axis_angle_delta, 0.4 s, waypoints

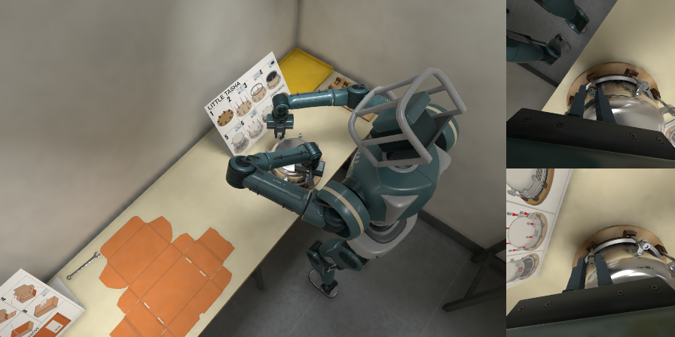R 520 14 101, -1 4 -100, -68 -74 -2, 18. L 287 69 101, 1 -5 -100, 83 55 -1, 18. Base. Camera -118 605 1381, 40 -27 -88, -65 -76 -6

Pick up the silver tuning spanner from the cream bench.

right position: -1.0 -5.6 2.2; rotation: -0.50 -0.14 -0.86 4.5
left position: 0.5 4.0 1.9; rotation: 0.08 0.05 1.00 27.5
base: 0.0 0.0 0.0
